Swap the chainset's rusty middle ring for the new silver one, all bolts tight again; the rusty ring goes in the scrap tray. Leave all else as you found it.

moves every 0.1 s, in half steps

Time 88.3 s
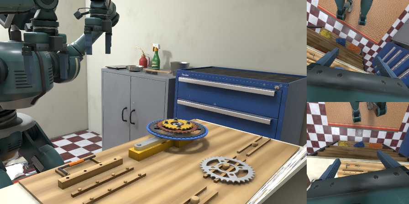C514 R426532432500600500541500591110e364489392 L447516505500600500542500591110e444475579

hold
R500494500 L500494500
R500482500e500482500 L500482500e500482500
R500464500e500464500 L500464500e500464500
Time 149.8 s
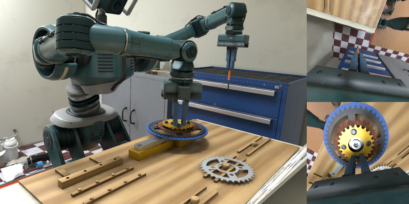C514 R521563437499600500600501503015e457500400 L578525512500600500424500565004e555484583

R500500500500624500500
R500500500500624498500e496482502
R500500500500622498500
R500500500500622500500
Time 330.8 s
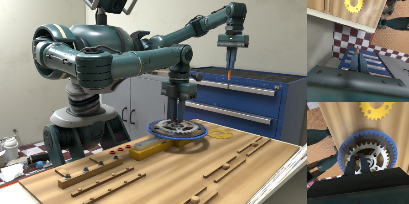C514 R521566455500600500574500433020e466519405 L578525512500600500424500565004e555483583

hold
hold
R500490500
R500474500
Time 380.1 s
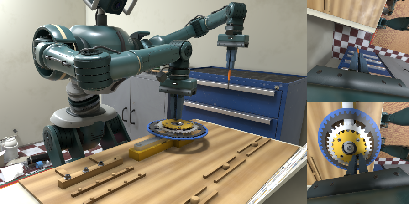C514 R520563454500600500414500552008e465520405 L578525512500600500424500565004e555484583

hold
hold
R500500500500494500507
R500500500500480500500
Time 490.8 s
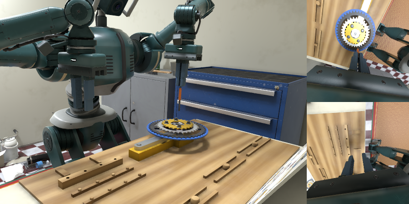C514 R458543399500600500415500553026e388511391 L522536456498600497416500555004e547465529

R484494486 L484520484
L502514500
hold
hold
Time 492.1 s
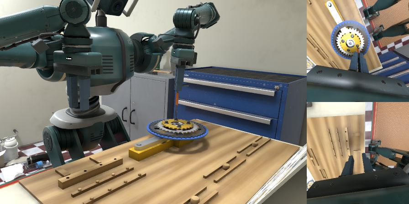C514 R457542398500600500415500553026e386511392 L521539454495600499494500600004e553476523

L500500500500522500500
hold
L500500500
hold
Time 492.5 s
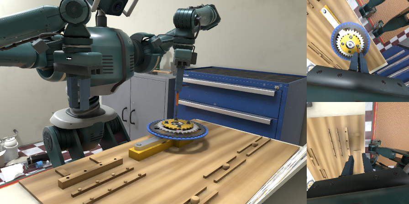C514 R457542398500600500415500553026e386511392 L521539454495600500504500600004e553477523

L500504500
L500506500
L500506500
L500506500
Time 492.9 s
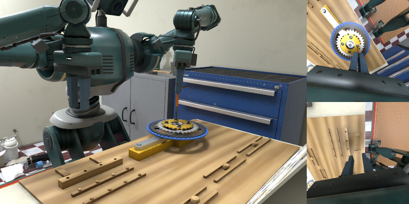C514 R457542398500600500415500553026e386511392 L521540454495600500504500600004e553477523

L500506500e498496498
L500506500
hold
hold
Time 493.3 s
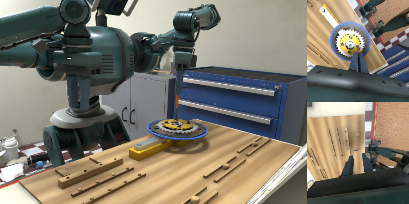C514 R457542398500600500415500553026e386511392 L521541454495600500504500600004e553477522

hold
hold
L500500500500550502500
L500500498500598502500e510526488
L500502498500620502500
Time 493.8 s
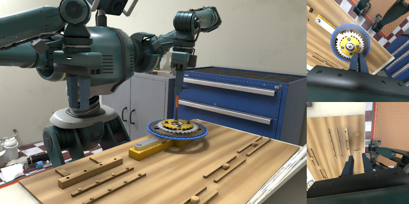C514 R457542398500600500415500553026e386511392 L521541454495600502537500593004e554479521

L498502500500620500500
L498502500498620500500e506524488
L500502500500620500500
L500502500500620500500
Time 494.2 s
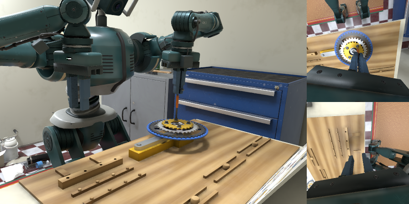C514 R457542398500600500415500553026e386511392 L521541453498600505595500532004e556485518

L500502500500620500500e504520490
L500502500500622500500
L500502500500616500500
L500500500500590500500
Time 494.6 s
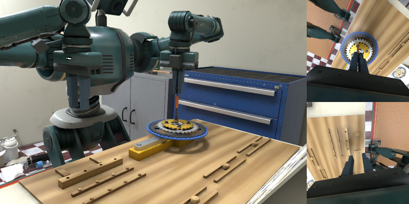C514 R457542398500600500415500553026e386511392 L521541453502600504586500449004e557490516

L502500500500562500500e502506500
L502500500500546500500
L500500500498542500500
L500500500498544498500
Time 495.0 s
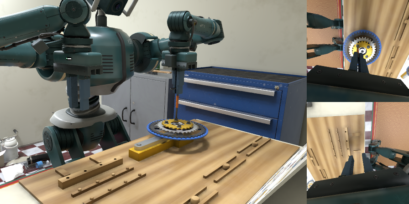C514 R457542398500600500415500553026e386511392 L521542453503600503560500420004e558491517

L500500500500542498500
L502500500500532500500
L502500500500522500500
L500500500500516498500
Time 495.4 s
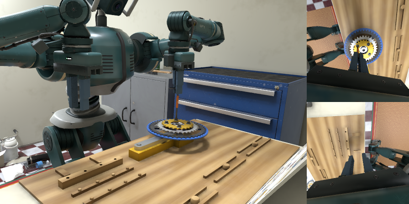C514 R457542398500600500415500553026e386511392 L521541454504600502540500408004e558493517

L500500500500516498500
L500500500500516498500
L500500500500500500500
hold
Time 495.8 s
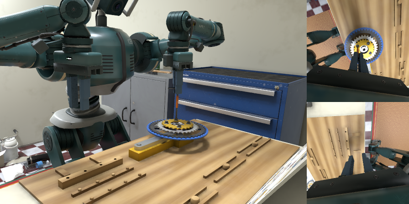C514 R457542398500600500415500553026e386511392 L521542454504600502534500406004e558493516

hold
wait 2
L500500500500498500500
L500500500500490500500
L500498500500484500500
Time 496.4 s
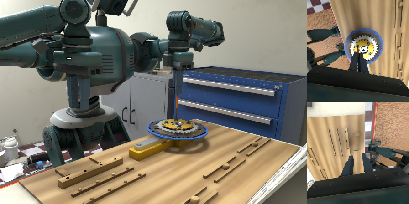C514 R457542398500600500415500553026e386511392 L521542454504600502538500408004e558493516

L500486500500486500500
L500476500500486500500
L502480492498454500500
L502492484496414500500e492480498
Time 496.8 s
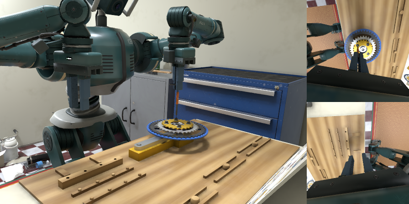C514 R457542398500600500415500553026e386511392 L521538454504600502548500412004e557491516

L502500480494390502500e490478498
L504500480494386502500e490480498
L504500482496386502500e490484496
L504500480496386502500e490482494
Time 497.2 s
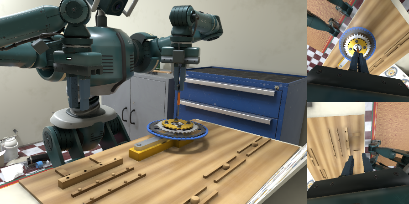C514 R457542398500600500415500553026e386511392 L522538449502600501598499481004e555487516

L502500480498386502500e490482496
L504500482498386502500e488482494
L504500482498386502500e488482496
L502500480498386504500e486482494
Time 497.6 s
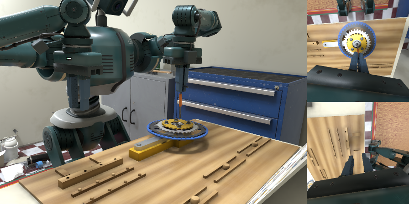C514 R457542398500600500415500553026e386511392 L522538445500600500580500560004e553483514

L502500480498386504500e486482494
L504500480500386504500e486482494
L504498480500386504500e484480492
L502500480500386506500e484482492
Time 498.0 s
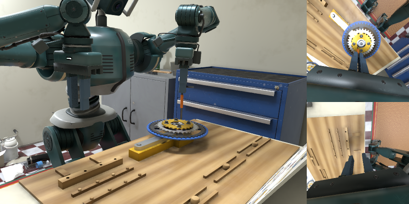C514 R457542398500600500415500553026e386511392 L523538441498600498510502599004e550479513

L504500482502386506500e482482492
L504500484502394506500e482482492
L502502488502434502500
L500504496500474500500
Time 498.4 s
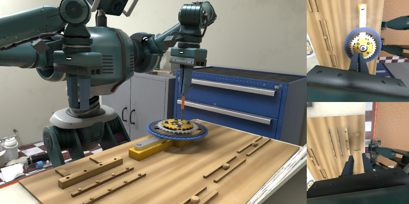C514 R457542398500600500415500553026e386511392 L524538437496600497444500583004e546476511

L500504500
hold
hold
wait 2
L498502498
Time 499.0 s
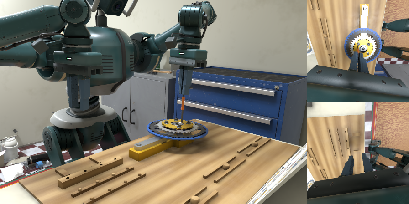C514 R457542398500600500415500553026e386511392 L524539437496600497442501581004e546476511

L494504496502502502500
L492506496
L492508496500502500500
L494508496
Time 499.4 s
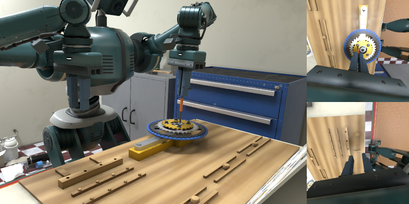C514 R457542398500600500415500553026e386511392 L522540436496600497443500582004e546477510

L496508498
L498506498
L500506500
L500504500
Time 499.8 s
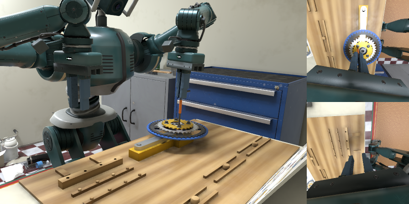C514 R457542398500600500415500553026e386511392 L522541436496600497443500582004e546477509

L500504500
hold
hold
L500500500500548502500
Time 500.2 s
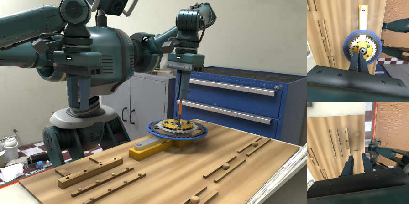C514 R457542398500600500415500553026e386511392 L522542436496600497443500582004e546477509

L500500500500598502500e512526492
L500500498500620502500
L500500500498620502500
L500500500498620502500e506526488
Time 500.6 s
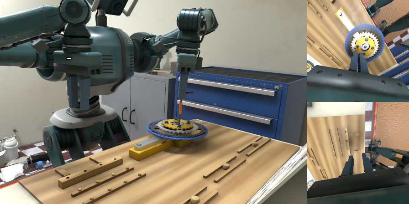C514 R457542398500600500415500553026e386511392 L522542436495600501516500599004e548483507

L500500500498620502500
L500500498500620500500
L500500498500620500500e498518488
L500500500500620500500
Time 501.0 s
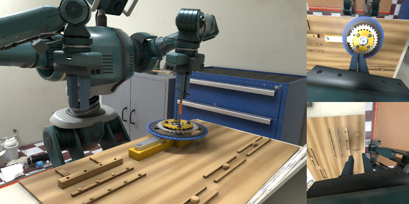C514 R457542398500600500415500553026e386511392 L522542436497600505580500560004e548488504

L500500500498616500500
L500500500498590500500e502510496
L500500500500562500500
L500500500500548500500
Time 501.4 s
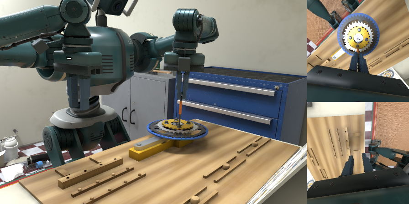C514 R457542398500600500415500553026e386511392 L522542436500600505599500488004e549490503

L500500500500542500500
L502500500500532500500
L502500500500522500500
L502500500500518500500
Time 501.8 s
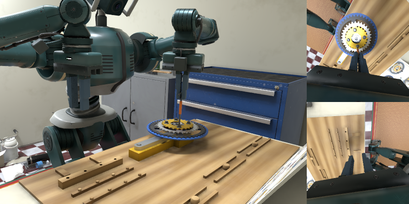C514 R457542398500600500415500553026e386511392 L522542436501600505594501467004e549492503

L500500500500494500500
hold
hold
hold
hold
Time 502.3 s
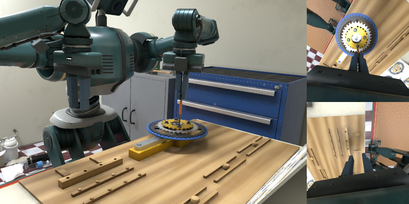C514 R457542398500600500415500553026e386511392 L522542436501600505595501468004e549492503

L500500500500490498500
L500498500500482498500
L500486500500486500500
L500476502500488500500
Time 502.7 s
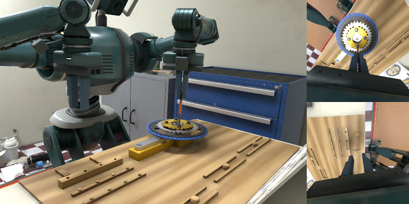C514 R457542398500600500415500553026e386511392 L522541436501600505597501476004e549491503

L494480508498458500500
L486492514498418498500e502478516
L484498518500398498500e502474518
L484498520500396500500e502476518
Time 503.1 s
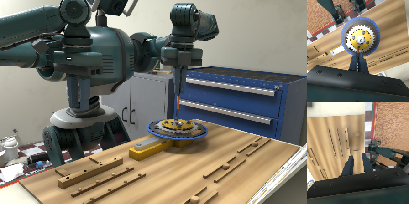C514 R457542398500600500415500553026e386511392 L520538438500600504597499524004e549487506

L484500520500394500500e504478520
L484500520500394502500e502476520
L482498518500394502500e500474520
L484500518502402502500e498476518
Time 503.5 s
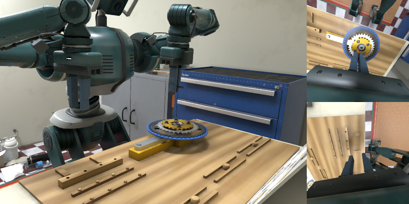C514 R457542398500600500415500553026e386511392 L516538442496600502554500584004e549482510

L490502512502436500500
L498504504500474500500
hold
hold
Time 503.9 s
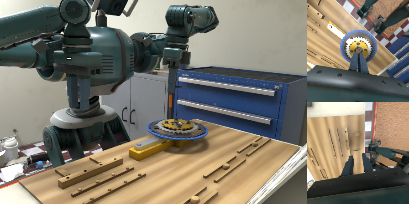C514 R457542398500600500415500553026e386511392 L515539444496600501527500596004e549480512

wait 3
L498502500
L494504502500502500500
L490508502
L490508502500502500500
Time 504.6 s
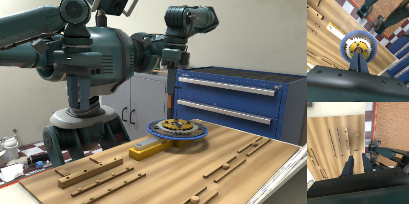C514 R457542398500600500415500553026e386511392 L514539444496600501528500596004e549480511

L492508502502502500500
L496506502
L498506500
L500506500
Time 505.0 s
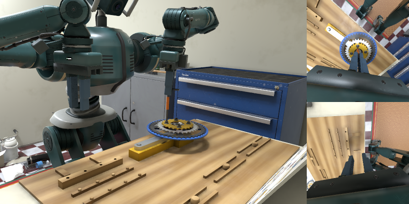C514 R457542398500600500415500553026e386511392 L513541444496600502529499596004e549481510

L500506500
L500504500
hold
hold
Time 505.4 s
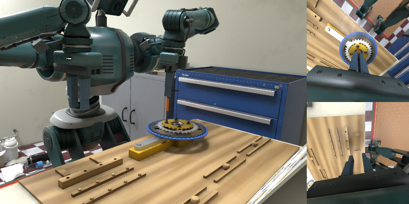C514 R457542398500600500415500553026e386511392 L513542444496600502529499596004e549481510

L500500500498550500500
L500500500498598502500
L502500500500618502500e506524488
L500500498500618500500
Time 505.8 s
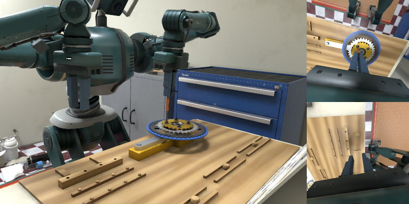C514 R457542398500600500415500553026e386511392 L513542444496600504575500566004e550485509

L500500500498620500500
L500500500500622500500e500518490
L500500500500620500500
L500500498500620498500
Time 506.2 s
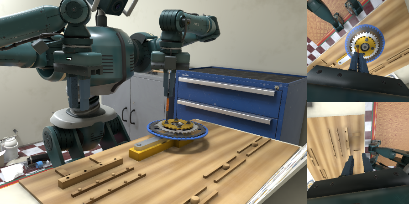C514 R457542398500600500415500553026e386511392 L513542444501600505599500485004e551489506

L500500500500620500500e504516496
L502500500500616500500
L502500500498590500500
L502500500500560498500
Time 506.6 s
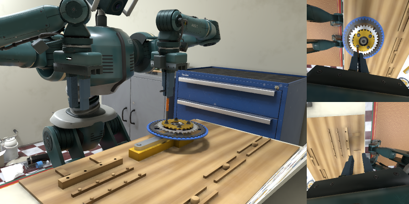C514 R457542398500600500415500553026e386511392 L512542444504600503559500420004e552493506

L502500500500546498500
L502500500500544498500
L502500500500544498500e502502502
L502500500500542498500
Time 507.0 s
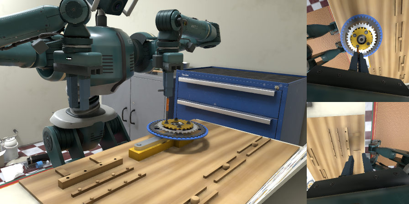C514 R457542398500600500415500553026e386511392 L512542444504600502534500406004e552495506

L502500498500532498500
L502500498500522498500
L500500500500498500500
hold
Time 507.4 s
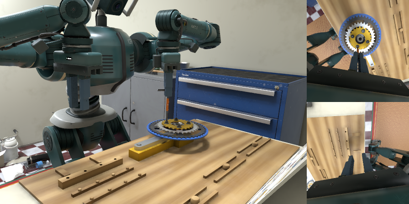C514 R457542398500600500415500553026e386511392 L512542444504600501517501402004e552495506

hold
hold
hold
L500500500500490500500
L500498500500482500500
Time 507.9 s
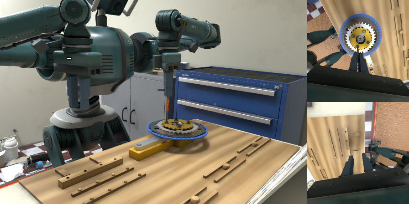C514 R457542398500600500415500553026e386511392 L512542444504600502522501402004e552495506

L500486500500486500500
L502476500500488500500
L510480500498454500500
L518492502496416500500e506484516
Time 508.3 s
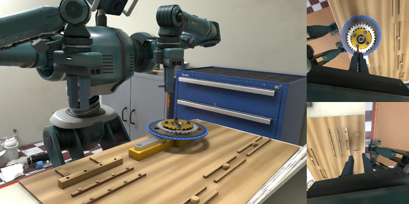C514 R457542398500600500415500553026e386511392 L513538444504600502540500408004e552493506

L522500502496394502500e508482520
L524500502496390502500e508484520
L524498502496390502500e508488520
L524500502496388502500e508488520
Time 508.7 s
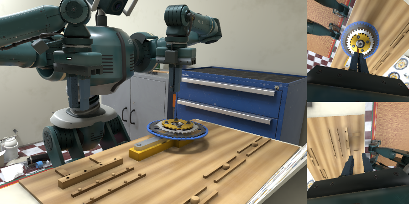C514 R457542398500600500415500553026e386511392 L518538445502600501593498463004e554490510

L522500502498388504500e506486518
L522500500498390504500e504486516
L524498502500390502500e504486518
L524500502500390502500e502484516
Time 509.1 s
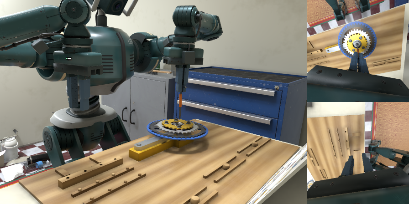C514 R457542398500600500415500553026e386511392 L523538445499600500591501541004e555487514

L522498502500390504500e502484516
L522500500500388504500e502484516
L524498502502388504500e500484516
L524500502502388504500e500484514
